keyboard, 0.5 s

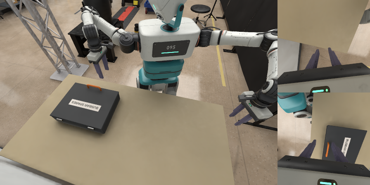R -232 542 583, 0 100 0, -28 0 -96, 68. L 507 628 292, 0 100 0, -11 0 99, 40. Base. Camera 780, -2 79 61, 100 2 0

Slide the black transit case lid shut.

esc
